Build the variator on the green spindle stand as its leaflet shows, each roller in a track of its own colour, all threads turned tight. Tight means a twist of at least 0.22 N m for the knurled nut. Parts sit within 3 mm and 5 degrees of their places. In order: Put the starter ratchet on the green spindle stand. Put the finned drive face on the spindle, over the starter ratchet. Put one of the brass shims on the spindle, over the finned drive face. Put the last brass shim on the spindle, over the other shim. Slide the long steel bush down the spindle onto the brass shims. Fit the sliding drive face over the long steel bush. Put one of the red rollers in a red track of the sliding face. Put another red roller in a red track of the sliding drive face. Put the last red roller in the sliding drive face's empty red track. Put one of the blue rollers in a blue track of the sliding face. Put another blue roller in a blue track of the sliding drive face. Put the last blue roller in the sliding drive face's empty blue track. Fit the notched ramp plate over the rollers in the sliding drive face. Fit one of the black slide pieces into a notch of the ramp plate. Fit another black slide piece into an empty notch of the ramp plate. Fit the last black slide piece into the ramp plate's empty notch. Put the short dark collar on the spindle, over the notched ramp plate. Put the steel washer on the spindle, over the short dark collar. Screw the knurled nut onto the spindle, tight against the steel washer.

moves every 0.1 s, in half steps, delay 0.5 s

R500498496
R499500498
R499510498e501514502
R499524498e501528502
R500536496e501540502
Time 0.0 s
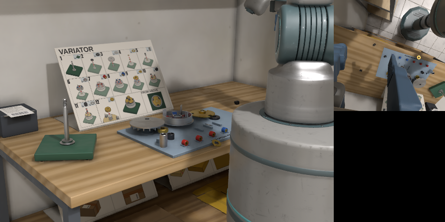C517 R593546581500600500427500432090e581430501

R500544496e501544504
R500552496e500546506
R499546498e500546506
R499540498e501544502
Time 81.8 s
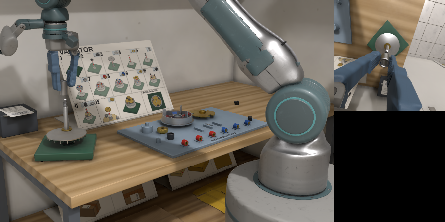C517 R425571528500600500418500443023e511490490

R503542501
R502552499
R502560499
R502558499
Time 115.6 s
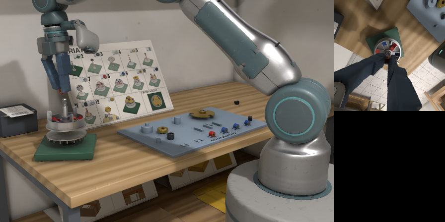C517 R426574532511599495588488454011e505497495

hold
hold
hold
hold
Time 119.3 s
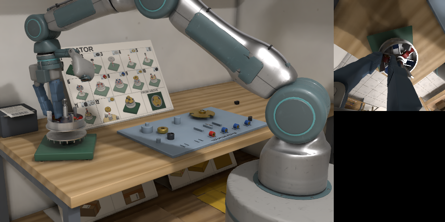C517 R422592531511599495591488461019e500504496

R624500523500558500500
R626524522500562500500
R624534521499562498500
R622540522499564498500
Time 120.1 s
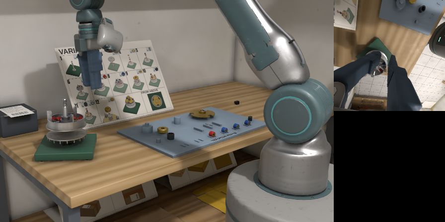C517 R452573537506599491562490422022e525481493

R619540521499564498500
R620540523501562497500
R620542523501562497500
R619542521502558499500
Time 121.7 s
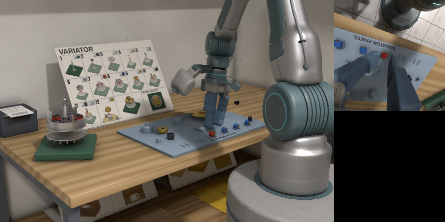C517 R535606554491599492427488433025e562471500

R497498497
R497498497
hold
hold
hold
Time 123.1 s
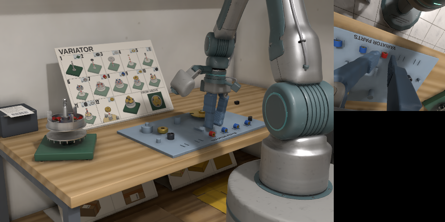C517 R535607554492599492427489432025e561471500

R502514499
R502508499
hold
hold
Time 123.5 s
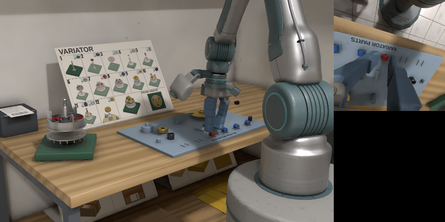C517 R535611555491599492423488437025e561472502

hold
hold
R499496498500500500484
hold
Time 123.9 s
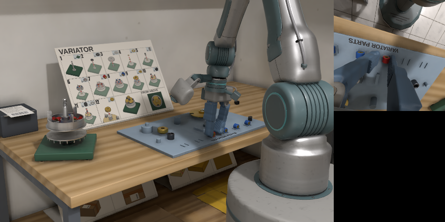C517 R535614555491599492423488437025e560473505

R501498497
hold
hold
R499498498
hold
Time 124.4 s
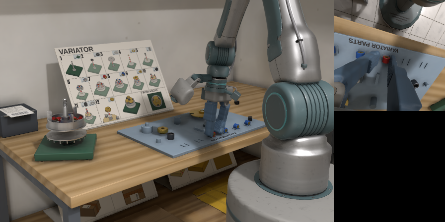C517 R535613555491599492423488437025e560473505

hold
R489478494502506499500
R474456488502514499500
R441446480501530502500
R410448472501546502500
R388454466500556500500
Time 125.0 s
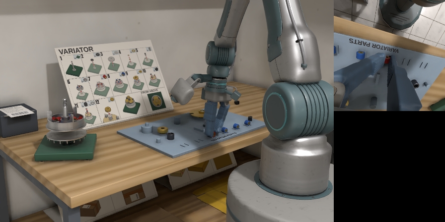C517 R535613555491599492423488437011e560473505

R381458462498564501500
R379462463499568503500
R379464463501572502500
R381466462501574502500
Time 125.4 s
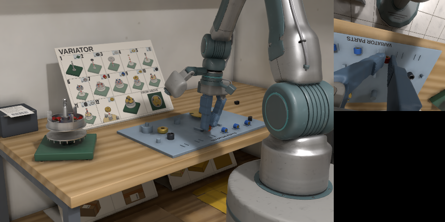C517 R529606553491599494417489446011e560470498

R379466463499574503500
R379466463499576503500
R379466463501576502500
R381466462501574502500
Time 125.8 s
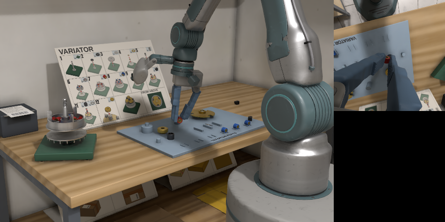C517 R505598546490599499401490488011e554469490

R381468462501574502500
R381470464501572502500
R381472464501568502500
R391480467499562503500
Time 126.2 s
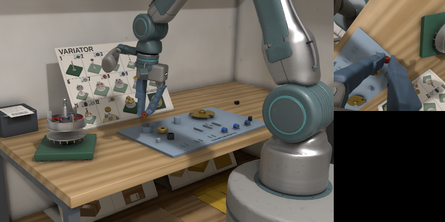C517 R480591538491599504410490541011e545470486

R402490469499554503500
R424506475501542502500
R443520481501530502500
R469534491501516502500
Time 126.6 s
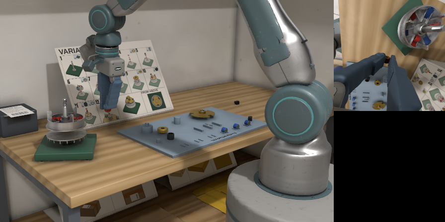C517 R454584530495599510444489582011e532474484

R489538498
R502524499
hold
hold
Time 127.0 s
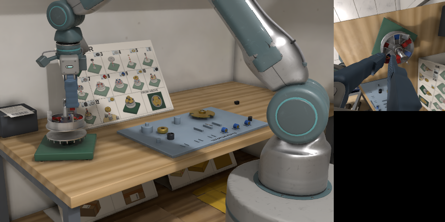C517 R433583523499599511480489597011e517483484

R502498499
hold
hold
R504496500
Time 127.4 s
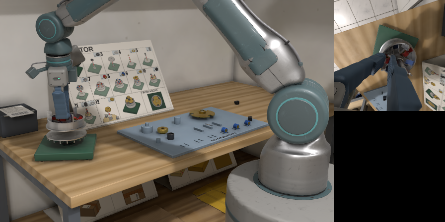C517 R428590522499599511488489599011e512487484

hold
R504496500
hold
hold
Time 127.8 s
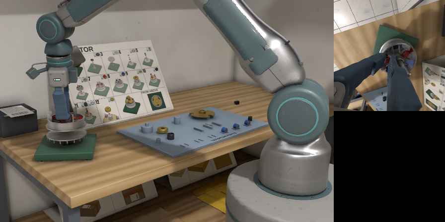C517 R428590521499599511487488599011e512487484

hold
hold
hold
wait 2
R501502504
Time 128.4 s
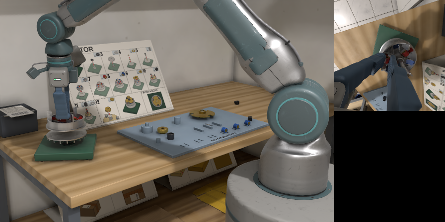C517 R429590522499599511487488599011e512487484

R502508506
R501510504
R503508501
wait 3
R503498501500500500508
hold
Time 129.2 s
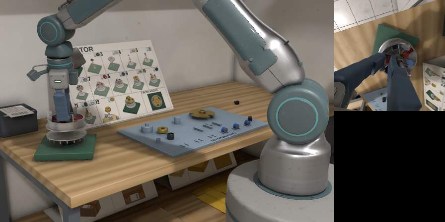C517 R428592522499599511487489599011e511488485

hold
hold
hold
hold
R503480501
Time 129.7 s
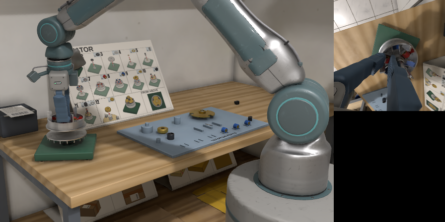C517 R429592522499599511487489599011e511488485

R504458500
R514432503501496502500
R529420508500490500500
R559430520500474500500
R589456532500460500500
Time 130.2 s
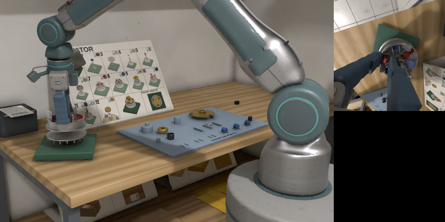C517 R429592522499599511487489599019e511488485

R610484537500450500500
R616504539500444500503
R613518538499440498500
R613524538499438498500
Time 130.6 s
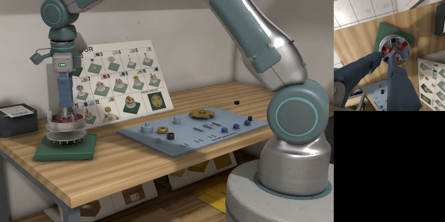C517 R432579524498599511482488598019e517483484

R613528538500438500500
R615530537500438500500
R615530537502436499500
R613530538502434499500
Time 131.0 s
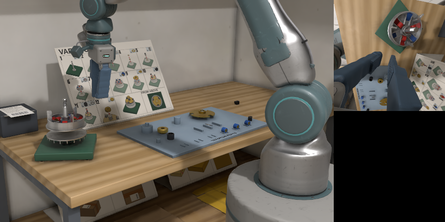C517 R455577532493599510447488584019e533474483

R612530536501434497500
R612530536499434498503
R612530536499434498500
R613530538501436497500
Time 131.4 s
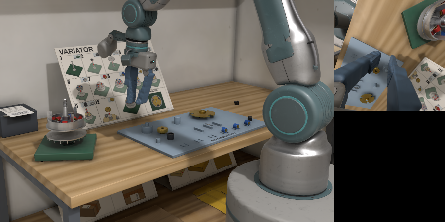C517 R478583540490599506415488552022e546469484

R612530536501438497500
R612530536501440497500
R610532535501444497500
R605534535501448497500
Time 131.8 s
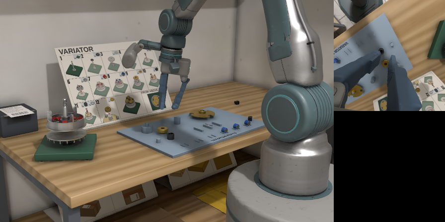C517 R502590549488599500401488506025e554468487

R591532530501456497500
R571526524501466497500
R551524515501476497500
R534524511501484497500
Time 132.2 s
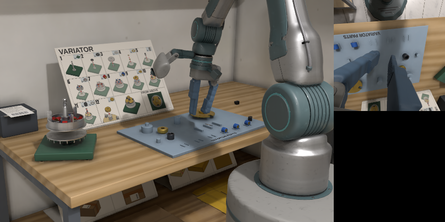C517 R525597557489599496408488462025e560469494

R517516504
R504504500
hold
hold
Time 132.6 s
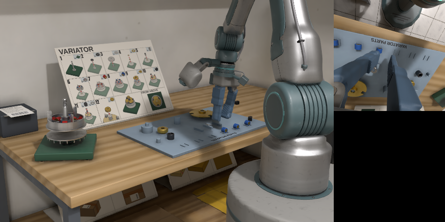C517 R543604563490599493423488437025e565471502

R501498497500500500500
hold
hold
R499496498
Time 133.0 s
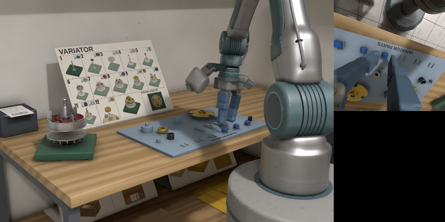C517 R546607565491599492426488434025e566473505

hold
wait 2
R499508498
R499520498500502500500
R499524498
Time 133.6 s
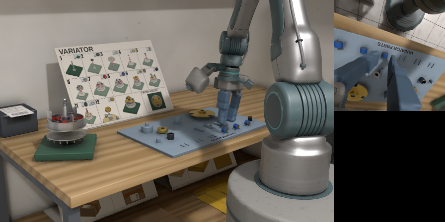C517 R546607565491599492426488434025e566473505

R501518497
R502516499
R502514499
R502508499
hold
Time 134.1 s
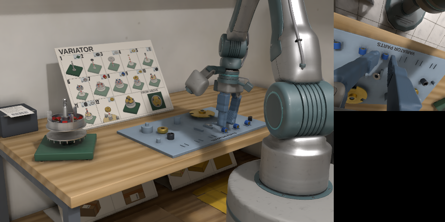C517 R546610565491599492426488434025e565474507

hold
hold
hold
hold
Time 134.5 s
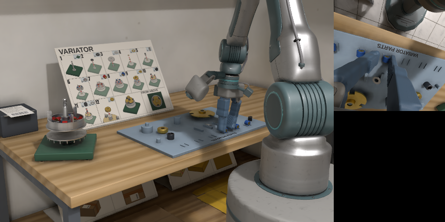C517 R546613565491599492426488434025e565475510

R499498496
hold
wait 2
R499496498500500500484
hold
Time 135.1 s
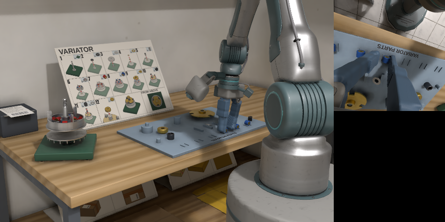C517 R547613565491599492426488434025e565475510

hold
hold
R500498496
hold
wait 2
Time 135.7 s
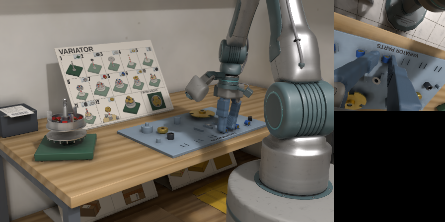C517 R546613565491599492426488434024e565475510

R490478495500498500500
R475460490500494500500
R440448484502488499500
R410450477500480500500
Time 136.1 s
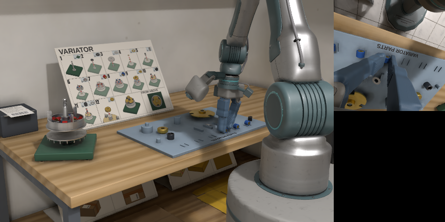C517 R546613565491599492426488434011e565475510

R389454474500474500500
R384460471500472500500
R379464469499472503500
R377468470499472503500
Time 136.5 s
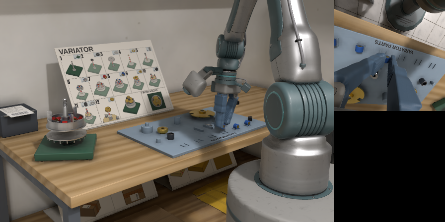C517 R543608564492599492428489432011e564474507

R377470470499472503500
R377470470499472503500
R379468469499470503500
R380470471499470503500
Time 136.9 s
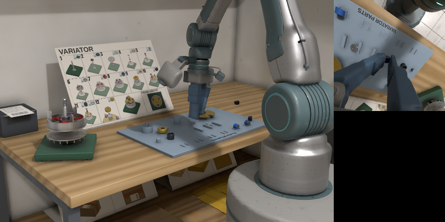C517 R520599558494599491441490420011e557472500

R378470472499472503500
R378470472499472503500
R377470470499470503500
R377470470501470502500
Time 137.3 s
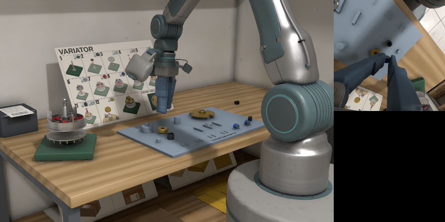C517 R494593552496599490459489410011e547473498

R378472472501472502500
R380476473499472503500
R391486473499474503500
R403494477499478503500
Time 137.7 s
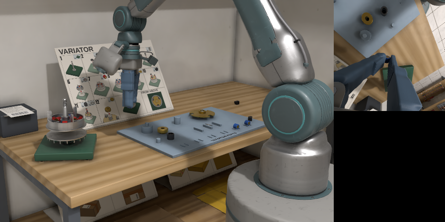C517 R468587546498599489479489403011e535477497

R424508480501482502500
R443522485500486500500
R469534492
R489538498499498503500
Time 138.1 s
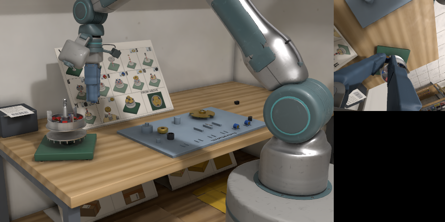C517 R443582540500599489500489401011e521486497

R503524501
R504508500
hold
hold
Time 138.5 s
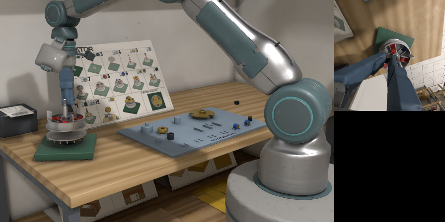C517 R427585536503599489512489401011e508496498

hold
hold
R505496502
hold
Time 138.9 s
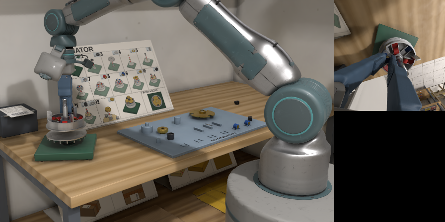C517 R427590536501599489512488401011e507498499

hold
hold
hold
hold
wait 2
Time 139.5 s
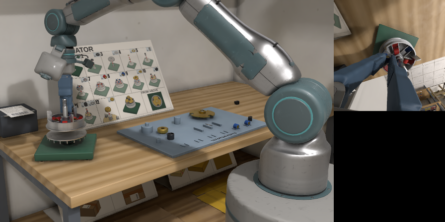C517 R427590536501599489512488401011e507498499

hold
R504504499
R503510497
R503512497
R503510497
R504504499
R504502499
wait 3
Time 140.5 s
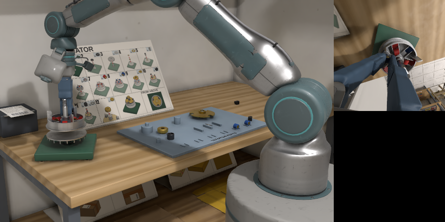C517 R427592536501599489512488401011e506499499

hold
R504496499500500500508
hold
hold
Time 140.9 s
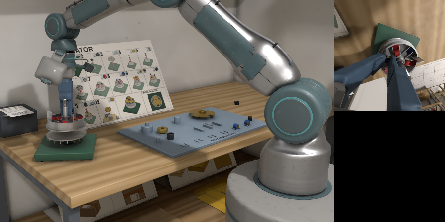C517 R427593536501599489512489401011e506499499

hold
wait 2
R502478499
R506458500
R520448503500504500500
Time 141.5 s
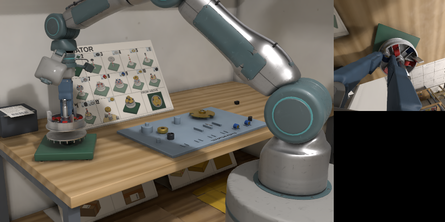C517 R427593535501599489512489401019e506499499

R543456511500508500500
R577472522500514500500
R606488532500522500503
R625500536500526500500
R627508535500526500500
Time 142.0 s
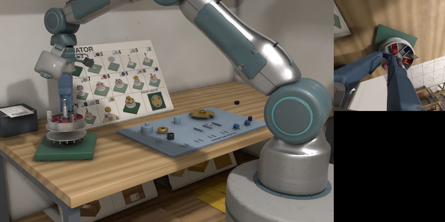C517 R428588535501599489512489401019e507497499

R627512535500526500500
R627512535499526498500
R627514535499526498500
R627514535501526497500
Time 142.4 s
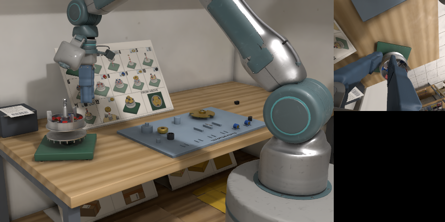C517 R445583541500599489499489401021e518488498

R627514535501526497500
R627514535501526497503
R625514536502528499500
R625514536500528500500
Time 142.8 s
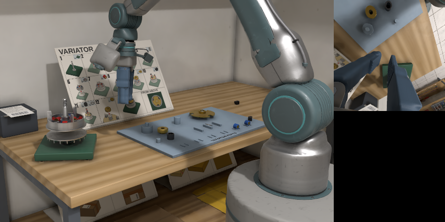C517 R471586549497599488480488403022e534478498

R627514535499526498500
R625516536501526497500
R625516536501526497500
R625518536501526497500
